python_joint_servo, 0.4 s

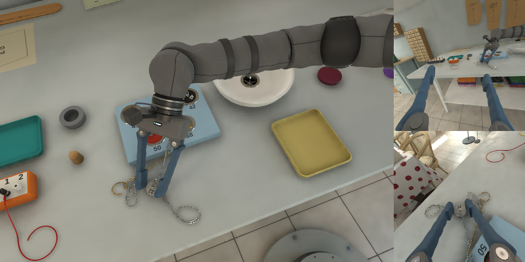R joints 55 25 -53 68 -107 81 -78, 639 -37 27, 4 75 -66, 98 -14 -10, 30. L joints -27 53 17 120 135 -30 94, 489 322 147, 77 -64 -7, -61 -70 -35, 124. Camera 472 110 572, 18 -47 -86, -96 -28 -4
right.servo_j([0.959, 0.439, -0.933, 1.183, -1.865, 1.408, -1.367])
right.gripper.move(0.030)
left.servo_j([-0.475, 0.923, 0.290, 2.094, 2.358, -0.532, 1.637])
left.gripper.move(0.124)

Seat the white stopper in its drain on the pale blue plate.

right.servo_j([0.948, 0.590, -0.863, 1.452, -1.903, 1.403, -1.119])
right.gripper.move(0.020)
